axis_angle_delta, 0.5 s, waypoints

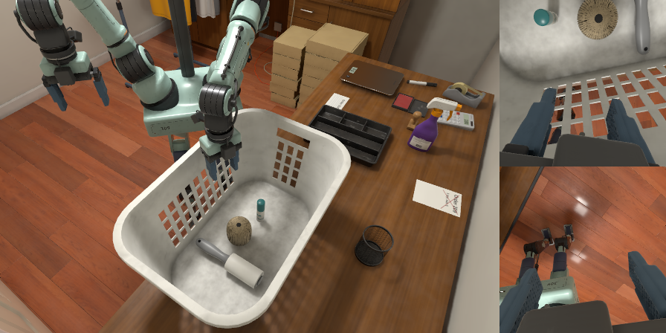R 298 -266 383, 0 0 -100, 0 -100 0, 94. L 464 61 230, 3 0 -100, 39 -92 1, 56. Camera 1023 20 865, -65 13 -75, 20 98 0

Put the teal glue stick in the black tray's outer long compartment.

right position: 0.0 0.0 0.0
left position: 3.2 8.7 -4.2; rotation: 0.02 -0.08 -1.00 32.3
